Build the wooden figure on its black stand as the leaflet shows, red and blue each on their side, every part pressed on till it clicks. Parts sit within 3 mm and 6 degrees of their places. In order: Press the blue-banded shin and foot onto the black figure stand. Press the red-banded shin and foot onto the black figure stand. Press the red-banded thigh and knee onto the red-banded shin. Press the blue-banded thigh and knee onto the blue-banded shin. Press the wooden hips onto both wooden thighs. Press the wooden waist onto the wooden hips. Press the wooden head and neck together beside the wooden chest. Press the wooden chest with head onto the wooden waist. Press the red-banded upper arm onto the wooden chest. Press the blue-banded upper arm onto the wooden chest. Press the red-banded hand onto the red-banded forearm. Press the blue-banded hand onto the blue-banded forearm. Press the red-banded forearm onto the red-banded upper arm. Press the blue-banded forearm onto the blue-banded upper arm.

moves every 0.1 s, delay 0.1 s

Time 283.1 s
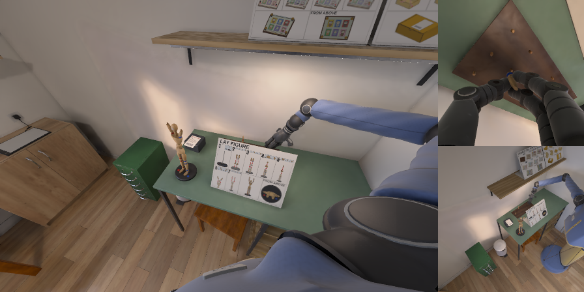C544 R583675427470594515409477465000t500490676i515512678m485505675e668569327 E478544

R446489515500517501500i500490496m500498499
R447491514500517500500t500508497i500489496m500497499
R447490515500517500500t500509496i500488495m500496499
R446490515500517501500t500510495i500487494m500496498
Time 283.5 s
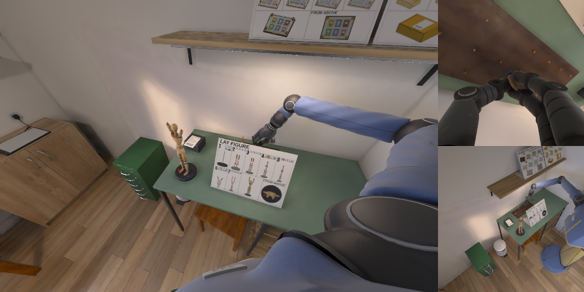C544 R564672434473594521404476486000t500490676i515511678m485504675e661576335 E478544

R447491514500517501500e466518533
R447490514500517500500t500510495m500496498
R446490515500517500500i500487495
R446491515500517500500
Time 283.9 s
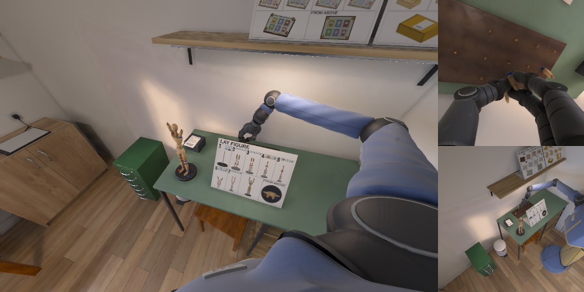C544 R543669441478594527404475510000t500491675i515511678m485503675e647584350 E478544

R448492515500516500500
R450494513500515500500e454511531
R458500511501514500500e461500527
R467505508501511500500e472491521
